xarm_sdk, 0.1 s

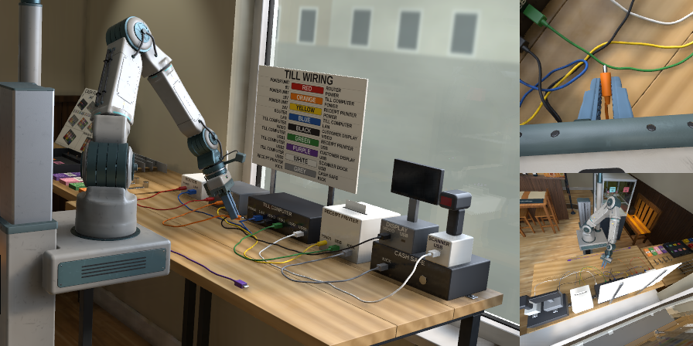R 487 62 894, 31 -34 -89, -73 -69 1, 12. Base. Camera -694 -1531 1410, 61 77 -19, 79 -61 7
arm.set_servo_cartesian([487.3, 61.6, 894.4, 179.4, -27.7, -46.2])
arm.set_gripper_position(90)
base.move(0.0, 0.0, 0.0)

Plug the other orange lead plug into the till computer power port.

arm.set_servo_cartesian([515.8, 98.9, 898.3, 179.9, -27.7, -33.0])
arm.set_gripper_position(0)
base.move(-0.1, 0.0, 0.0)
